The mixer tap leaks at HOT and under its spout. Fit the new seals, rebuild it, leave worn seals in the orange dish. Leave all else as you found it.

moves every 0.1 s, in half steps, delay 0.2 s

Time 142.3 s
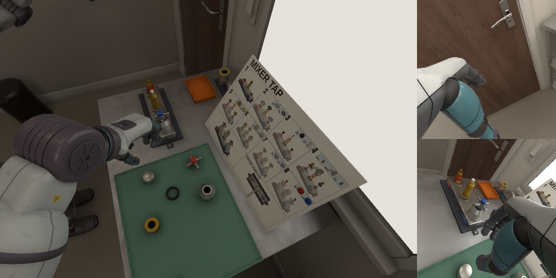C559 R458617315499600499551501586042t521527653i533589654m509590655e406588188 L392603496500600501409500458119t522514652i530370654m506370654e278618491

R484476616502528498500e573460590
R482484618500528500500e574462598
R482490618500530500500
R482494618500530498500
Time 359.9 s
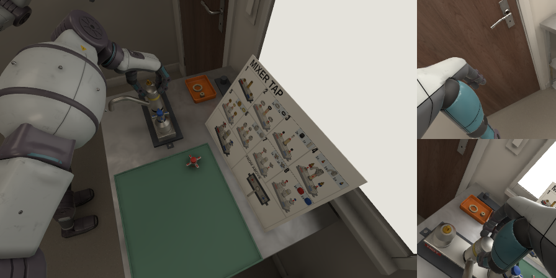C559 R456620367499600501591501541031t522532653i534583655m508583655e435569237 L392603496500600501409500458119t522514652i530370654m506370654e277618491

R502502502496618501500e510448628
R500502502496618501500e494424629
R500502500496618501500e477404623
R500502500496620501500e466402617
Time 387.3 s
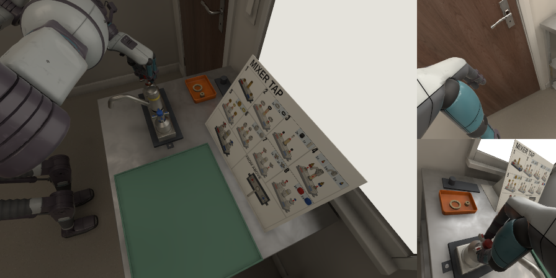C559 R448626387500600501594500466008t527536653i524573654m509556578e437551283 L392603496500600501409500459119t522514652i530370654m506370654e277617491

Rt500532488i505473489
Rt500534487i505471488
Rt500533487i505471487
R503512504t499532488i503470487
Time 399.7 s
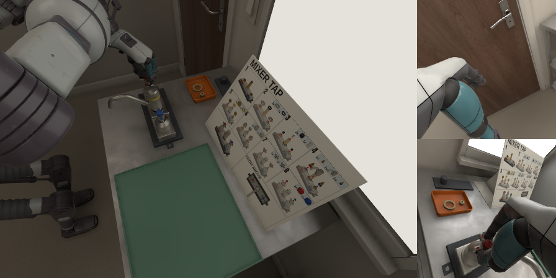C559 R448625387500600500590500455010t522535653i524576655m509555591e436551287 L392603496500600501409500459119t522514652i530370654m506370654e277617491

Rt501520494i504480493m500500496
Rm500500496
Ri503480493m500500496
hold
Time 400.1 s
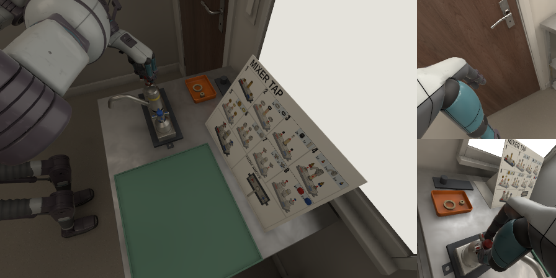C559 R447625387500600500589500455008t522537653i524576654m509555586e436550287 L392603496500600501409500459119t522514652i530370654m506370654e277617491

R500498502m500500496
R500494500
hold
Rm500501498
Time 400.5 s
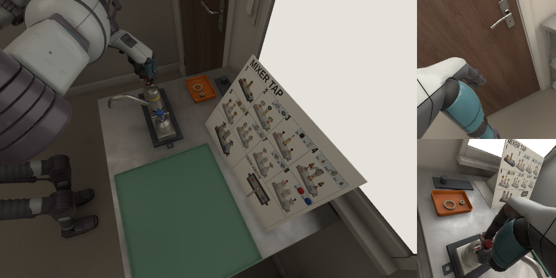C559 R447625387500600500589500455008t522537653i524576654m509555581e436550287 L392603496500600501409500459119t522514652i530370654m506370654e277617491

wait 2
Rt501510497i502490497
R500496500t500501500i500499500m500499501
R500498500t500499500i500501500
R500496500
R500482500t500500499i500500499
R498464500t500499500i500501500
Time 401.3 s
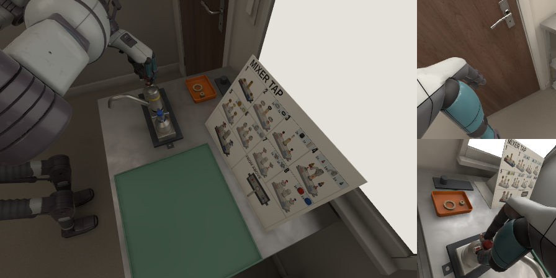C559 R448625387500600500590500455010t522535653i523577655m509555579e436550287 L392603496500600501409500459119t522514652i530370654m506370654e277617491

R495438497t500496500i500505500m500500501
R493424493t500492500i499510500m500498504e484462488
R486426488500496500500t499490500i498512500m500498509
R479442481500490500500t499489500i498512500m500499509
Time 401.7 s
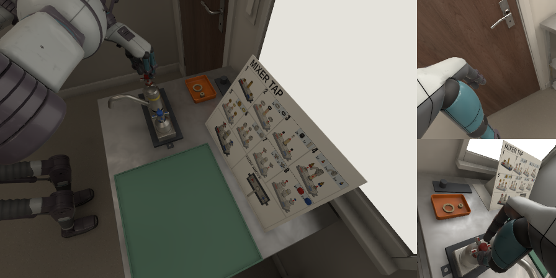C559 R447618387500600500590500456013t522534653i523579655m509555580e435547286 L392603496500600501409500459119t522514652i530370654m506370654e277617491

R462452463498478500500t500488500i499511500m499501508
R447450446500468500500t500488500i500511500e486472425
R431450432500462500500t500488500i500511500m500501503e485476407
R424450427500462500500t500490500i500510500e483480403
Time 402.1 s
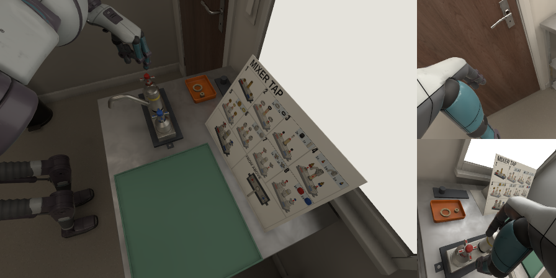C559 R443605383500600500593500462032t521521653i521594655m509553590e432541280 L392604496500600501409500458119t522514652i530370654m506370654e277617491

R429458434498466500500t500494500e484488411
R441466446498470502500e484492426
R460478462498478502500
R476486475498486502500i500501500
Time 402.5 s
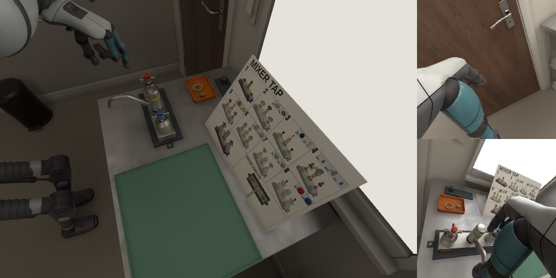C559 R429595369502600500599499487052t521508653i521607655m509554593e429537261 L392603495500600501409500459119t522514652i530370654m506370654e277617491

R488494488
hold
R500500502500500502500
hold
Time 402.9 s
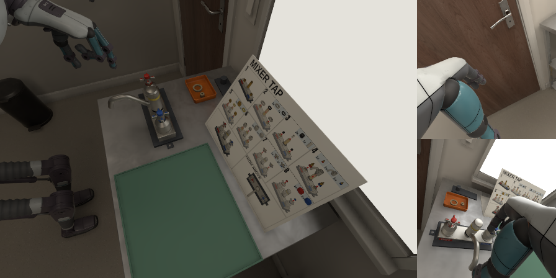C559 R423592363501600500600499499053t521507653i521608655m509554593e427536253 L392603496500600501409500459119t522514652i530370654m506370654e277617491

hold
hold
hold
R500500500
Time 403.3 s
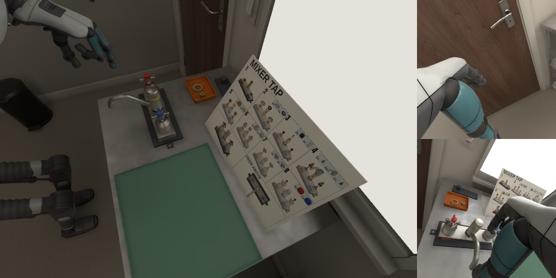C559 R423592364500600500600500499054t521507653i521608655m509554593e427537253 L392603496500600501409500459119t522514652i530370654m506370654e277617491

hold
hold
hold
hold
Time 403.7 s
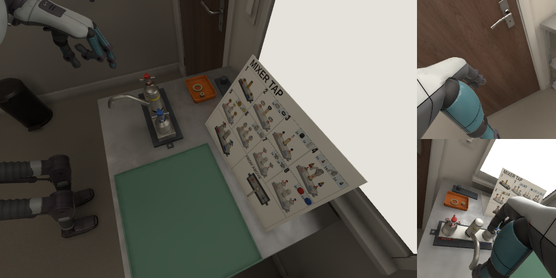C559 R423592364500600500600500499054t521507653i521608655m509554593e427537253 L392603496500600501409500459119t522514652i530370654m506370654e277617491

hold
hold
hold
hold
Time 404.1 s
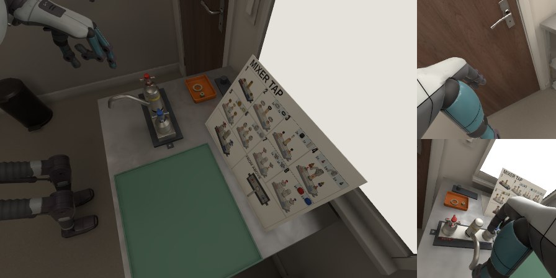C559 R423592364500600500600500499054t521507653i521608655m509554593e427537253 L392603496500600501409500459119t522514652i530370654m506370654e277617491

done
